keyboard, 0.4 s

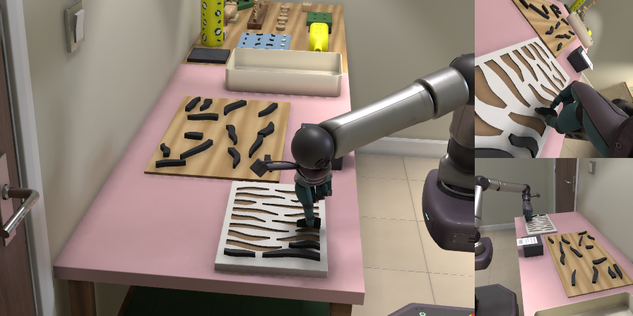R 163 725 1269, 17 98 0, -2 0 100, 7, tips 16 31 124, 16 61 126, 7 45 62, -10 43 56, -22 42 51. Base. Camera 774, 1 42 91, 100 -2 0

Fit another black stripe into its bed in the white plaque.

> f9 w1 q1 x7
